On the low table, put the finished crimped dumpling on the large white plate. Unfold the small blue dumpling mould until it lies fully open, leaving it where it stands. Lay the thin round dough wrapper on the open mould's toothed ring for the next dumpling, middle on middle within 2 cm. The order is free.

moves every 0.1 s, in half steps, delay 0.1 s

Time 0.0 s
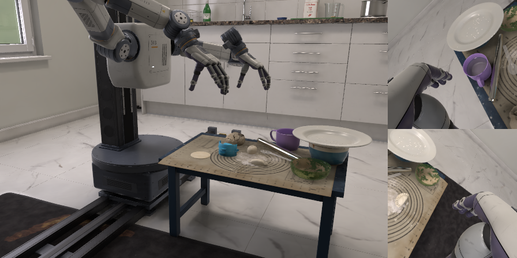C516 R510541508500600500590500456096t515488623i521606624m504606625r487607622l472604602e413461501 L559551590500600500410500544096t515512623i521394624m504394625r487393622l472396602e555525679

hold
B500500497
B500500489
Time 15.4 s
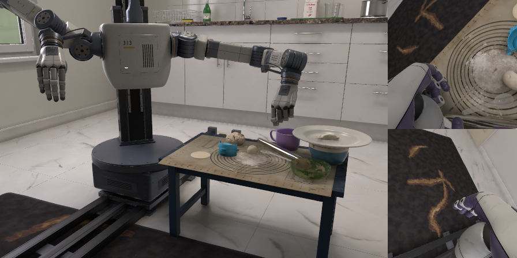C516 R401541488500600500532500405096t515488623i521606624m504606625r487607622l472604602e327461552 L573575531518596522557472577027t516483608i516425607m506457573r490460565l479461559e573523618

L391508513513536487500
L393512514513536487500
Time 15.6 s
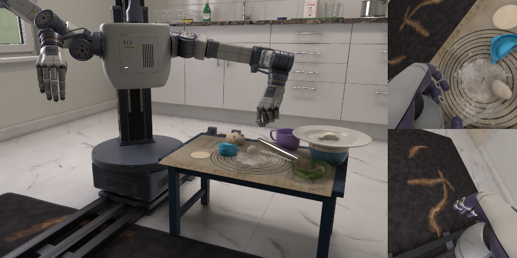C516 R401541487500600500532500405096t515488623i521606624m504606625r487607622l472604602e327461552 L563576532524594524565466568029t516484607i516423607m506457574r490459566l479461560e573524616

L393522514510534488500
L400536514509528489500
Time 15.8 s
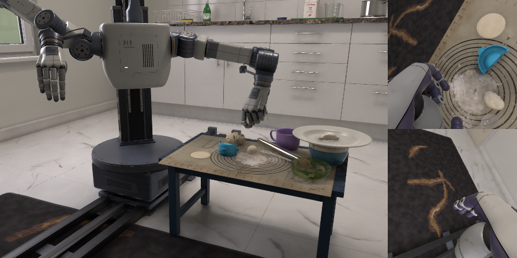C516 R401541487500600500532500405096t515488623i521606624m504606625r487607622l472604602e327461552 L552577534532592525571460557029t516484607i516423607m506457574r490460566l478461560e572524613

L410548513507522490500
L421554511505518492500
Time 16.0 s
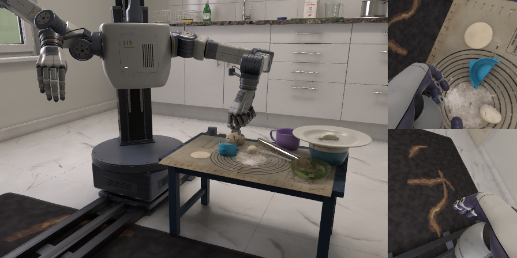C516 R401541488500600500532500405096t515488623i521606624m504606625r487607622l472604602e327461552 L542580535538589524575455548029t516484607i516423607m506457574r490460566l478461560e571526609

L435554508503514495500
L451542506502510497500
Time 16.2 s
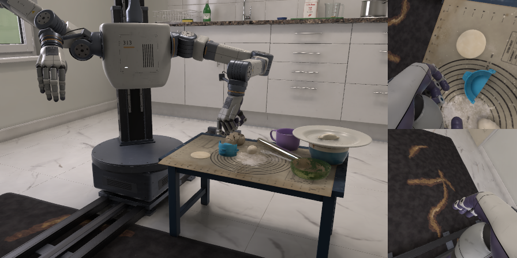C516 R401541487500600500532500405096t515488623i521606624m504606625r487607622l472604602e327461552 L534586536543587523576451542029t516484607i516423607m506457574r490460566l478461560e569529605

L473524504
hold
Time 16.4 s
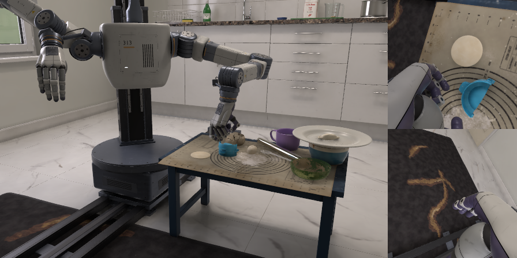C516 R401541487500600500532500405096t515488623i521606624m504606625r487607622l472604602e327461552 L529590536545587523577450539029t516484607i516423607m506457574r490460566l478461560e567532603

hold
hold
